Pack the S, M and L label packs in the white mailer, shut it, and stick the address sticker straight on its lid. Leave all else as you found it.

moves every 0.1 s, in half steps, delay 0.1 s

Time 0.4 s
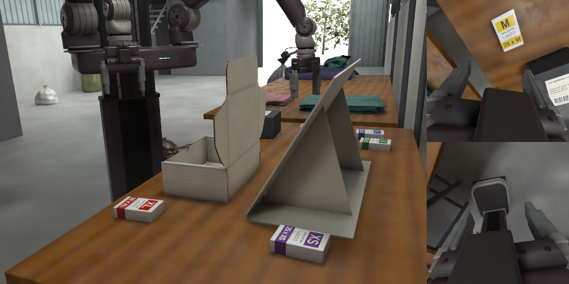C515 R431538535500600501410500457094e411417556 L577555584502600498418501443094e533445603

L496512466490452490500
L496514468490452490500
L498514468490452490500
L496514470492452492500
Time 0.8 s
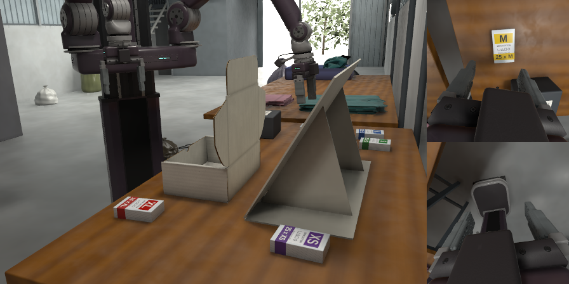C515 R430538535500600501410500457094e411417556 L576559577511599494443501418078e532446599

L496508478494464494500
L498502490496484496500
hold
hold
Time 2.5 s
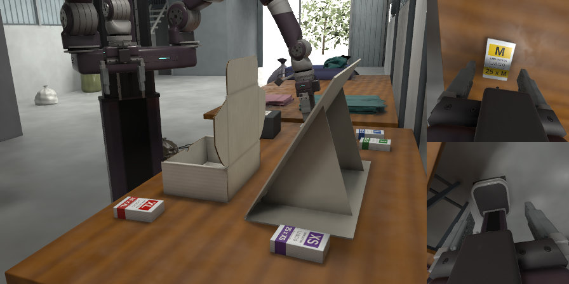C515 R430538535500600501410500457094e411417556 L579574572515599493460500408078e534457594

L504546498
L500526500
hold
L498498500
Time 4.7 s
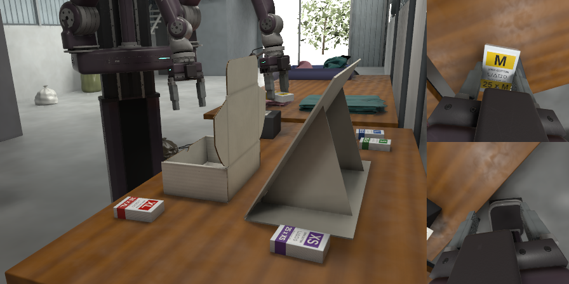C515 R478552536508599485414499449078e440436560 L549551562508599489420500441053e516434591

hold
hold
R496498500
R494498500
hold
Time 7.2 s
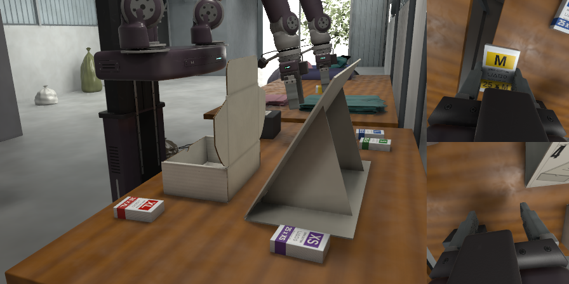C515 R559552528516599494465500406078e511436523 L598552593513599496475499403053e553434595

B512497516
hold
hold
hold
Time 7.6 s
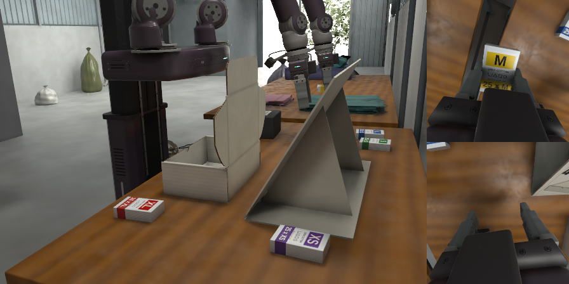C515 R563552529516599494469500405078e518436522 L600552596513599496479499402053e555434596

hold
hold
hold
hold
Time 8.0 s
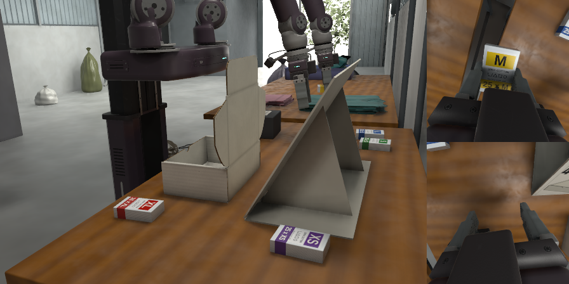C515 R563552529516599495469500405078e518436522 L600552596513599496479499402053e555434596

hold
R550510487498502492500
R604522475496504484500
R628530469494504482500
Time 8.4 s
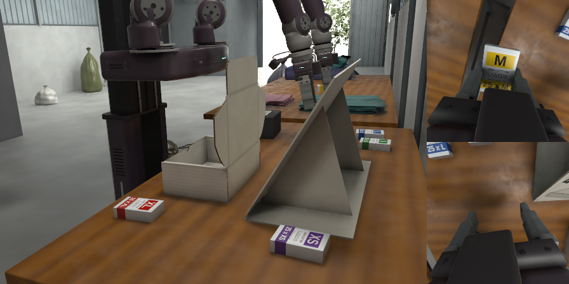C515 R570553528520598493468500405078e520438522 L599551596514599496479499402053e555434596

R628528469494504480500
R626526469492504480500
R616522473492504480500
R574512481496504486500
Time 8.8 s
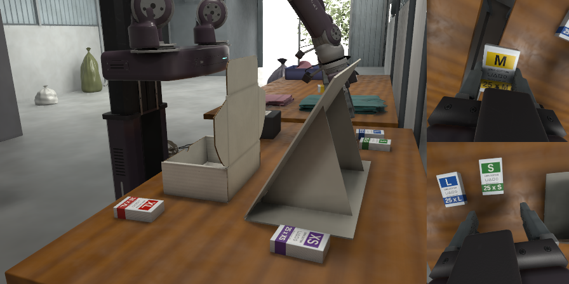C515 R600561521532594487465499406078e532459519 L600552596513599496478499402053e555434596

R528502492
hold
hold
hold
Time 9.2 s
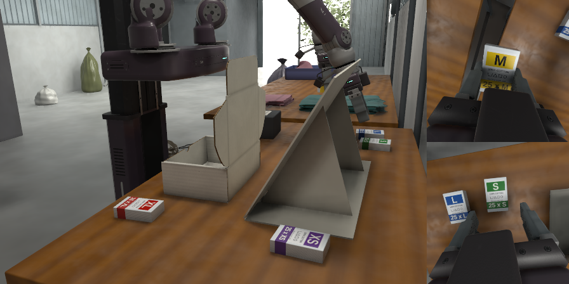C515 R604561520534593487464500407078e533461519 L599552596513599496478499402053e555434596

R498498498500500498500
R504518498
R516550496
R522570492
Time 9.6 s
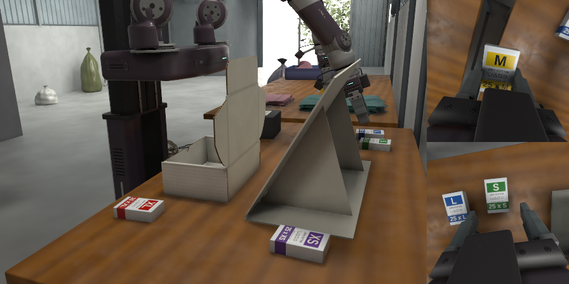C515 R606566520535593487464500407078e534466519 L599551596513599496479499402053e555434596

R522568492
R518556492
R514546492
R508532494
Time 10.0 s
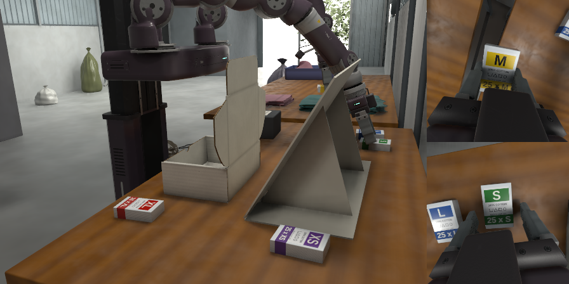C515 R610578519534593487464500407078e537479518 L600552596513599496478499402053e555434596

R504514496
hold
hold
R498498498500500500467
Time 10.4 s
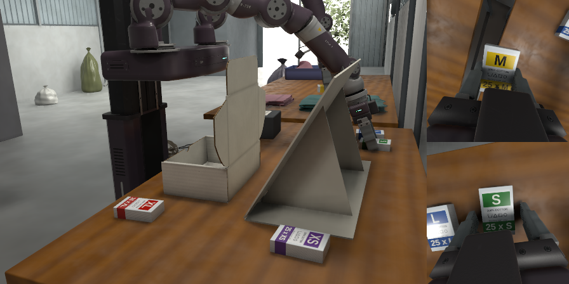C515 R611581518535593487464500407078e537484517 L600552596513599496478499402053e555434596

hold
hold
R496498500
hold
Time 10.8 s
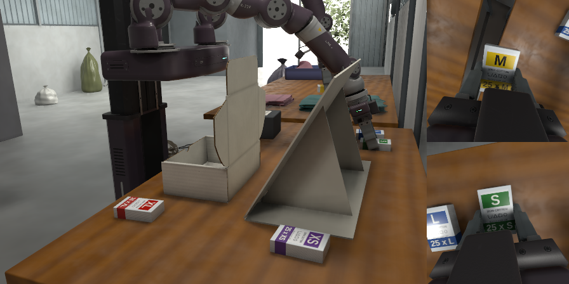C515 R611581518535593487464500407054e537485517 L600552596513599496478499402053e555434596

hold
hold
R482444506500498500500 L502498490500524500500
R460394514500492502500 L506498482500548498500
R424390525500478510500 L504496478498556498500
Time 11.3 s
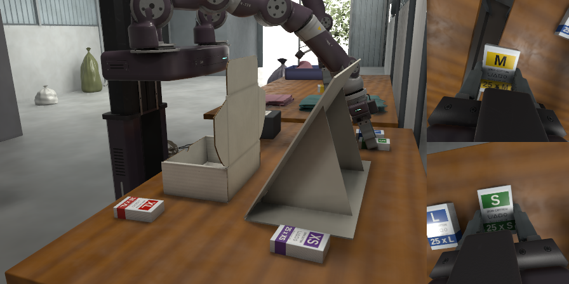C515 R609574519536592487465500406054e535471518 L600552594513599495467499406053e556435596

R388422533500464516500 L504496478498556498500
R370444540502452520500 L506496478498556498500
R362458542502448524500 L506498478500558498500
R360466540500448524500 L506498478500558496500
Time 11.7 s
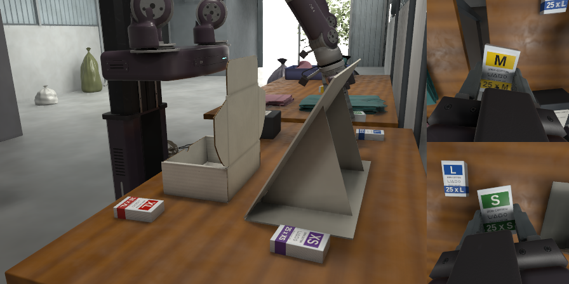C515 R590559525530595495488499401054e529451519 L601552590510599489436499423053e556436595

R360468540500446524500 L506498478498556498500
R358466540500446524500 L506498478498556498500
R366468538502450522500 L506498478498558498500
R414480523502468514500 L504498480500558498500
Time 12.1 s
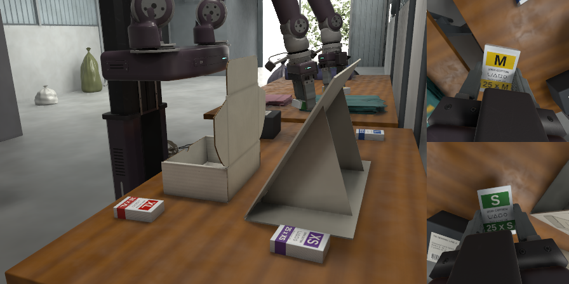C515 R558551535513599504531500405054e516433522 L603552585505599484408499462053e558439594

R466492508 L504498480500552498500
L502498486500532498500
R498498500500500502500
hold
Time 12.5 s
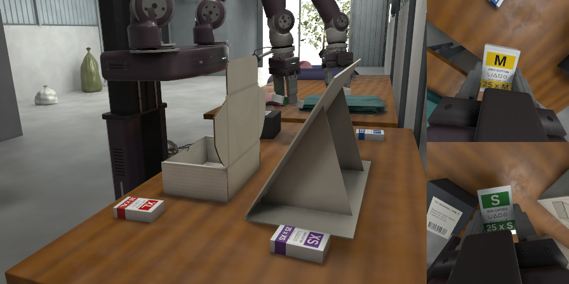C515 R551550537508599506540503408054e514431523 L605552582501599483400500492053e559441593

R496498500
hold
L498498500
hold
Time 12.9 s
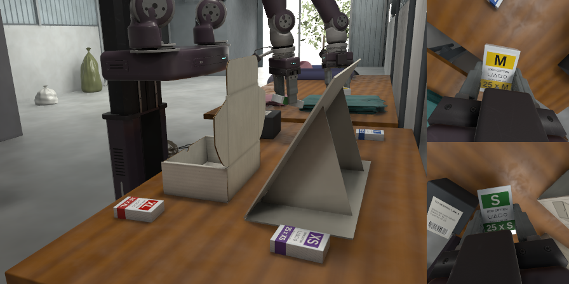C515 R550550537508599506540503408054e514432523 L604552582502599483400500491053e559441593

hold
L498498500
hold
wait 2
B497496500
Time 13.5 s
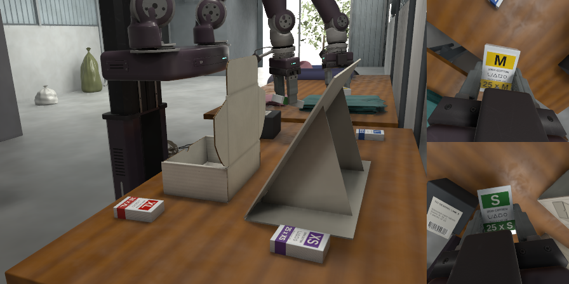C515 R551550537508599506540503408054e514432523 L605552582502599483400500491053e559441593

B491489500
B484480500
B478472501
B473465501
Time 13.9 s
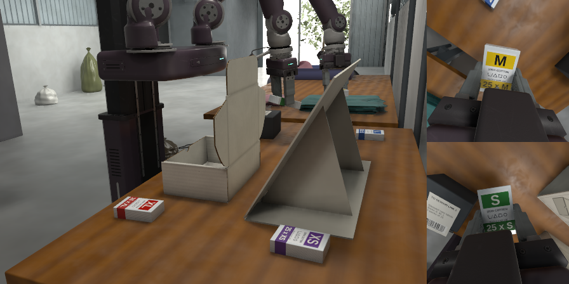C515 R547550535507600506540503408054e509431520 L600553580501599483400500491053e554440590

B468459501
B464453501
B461449501
B458447500
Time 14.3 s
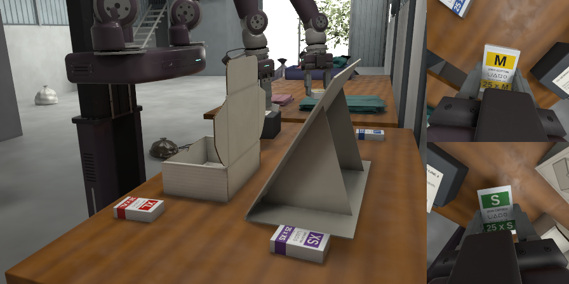C515 R527550524508600506540503408054e491431510 L581552570501599483400500491053e536440580

B457445500
B457445501
B458446501
B460449501
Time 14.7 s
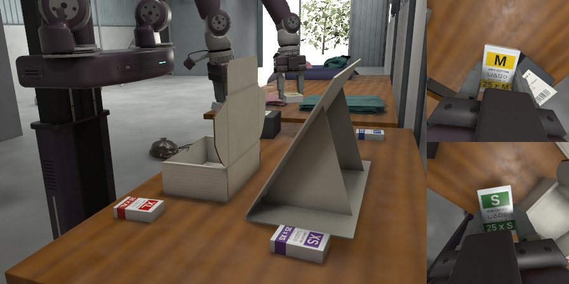C515 R501550510508599506540503408054e465431496 L555552556502599483400500491053e510441566

B464453501
B468458501
B472464501
B477471500
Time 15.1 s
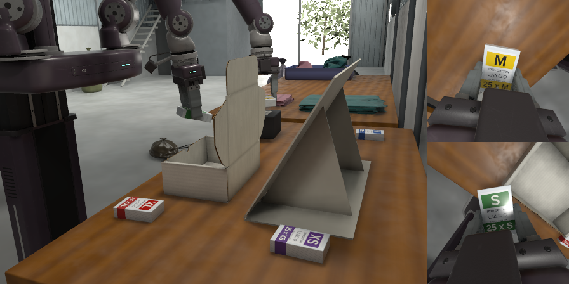C515 R479550497508599506541503409054e444432483 L533552543502599483400500490053e488441554

B483479500
B489487500
hold
hold
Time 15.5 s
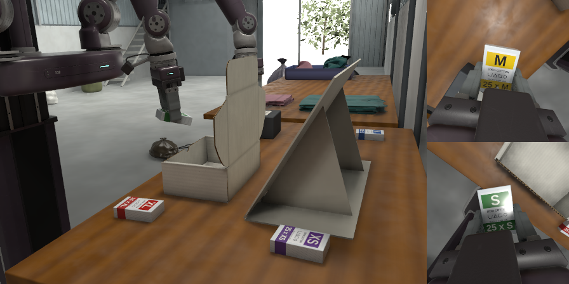C515 R468550491508599507541503409054e433432478 L522552537502599483400500490053e477441548

hold
hold
hold
R498498490502496498500 L492496488500502500500
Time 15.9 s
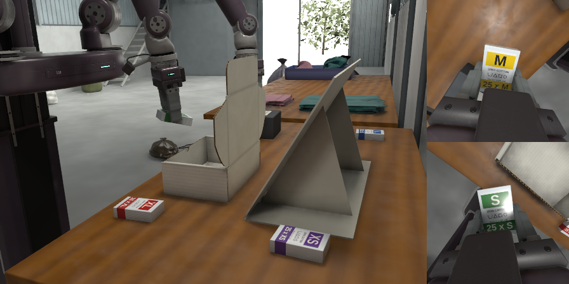C515 R469550492508600506541503409054e433432477 L523552538501599483400500490053e477441548

R513502452506480494500 L477500444500514500500
R531506412510460488500 L461504396500526500500
R541508388512452486500 L452504369500532500500
R539508384510450484500 L450502363498534500500
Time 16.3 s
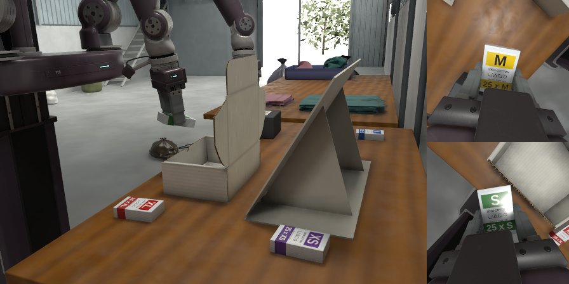C515 R472551483510599512554505416053e434433469 L518553527500599483400500500053e476440541

R537508388510450484500 L448504367498534500500
R537506392510448484500 L448504371498534500500
R537506390512448484500 L450504369498534500500
R533508396510452484500 L455504377498532500500
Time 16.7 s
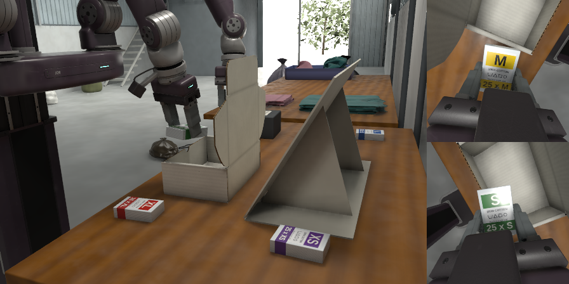C515 R481553459514595526581504442053e434440450 L508554499496599484403500524053e472441524

R519506434506470490500 L469500420498520500500
R506500476 L486498470496508500500
hold
R498496506498500498500
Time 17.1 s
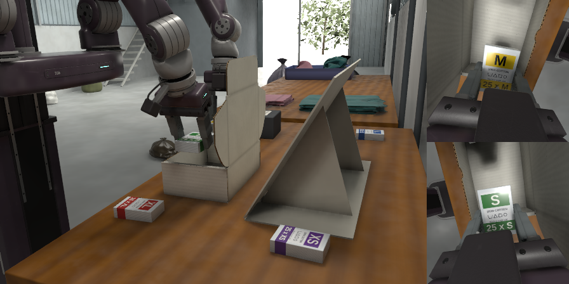C515 R487554444514593535592501461053e436447439 L502555481494599485408500539053e468443514

hold
hold
hold
hold
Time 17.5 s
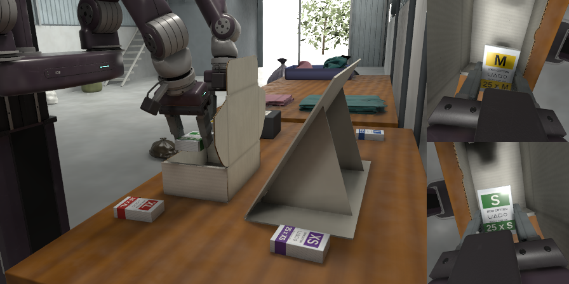C515 R487554445515593534592500461053e436447439 L502555482494598484408500539053e468443514

R498498504
R500498506
hold
hold
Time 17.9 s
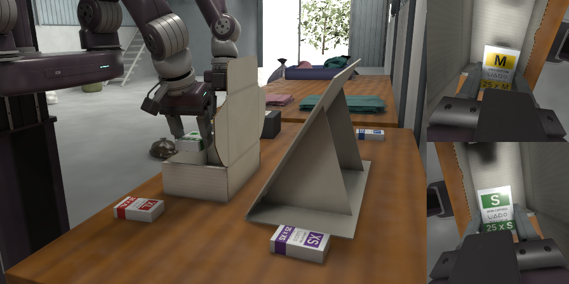C515 R487554445515593534592500461053e436447439 L502555482494598484408500539053e468443514

hold
R508516530 L490524478
R519538558500502500500 L484552460
R519564550 L486572468500500500500
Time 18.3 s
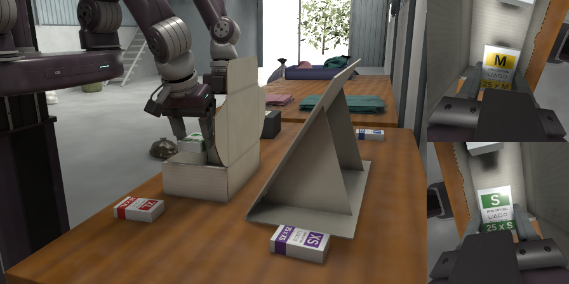C515 R488556449514593534592500461053e437448440 L501558479493598484408500539053e469445513

R508578526 L494576488
R502578510 L498572496
R498568502 L498562500500500500500
R496554500 L496552502
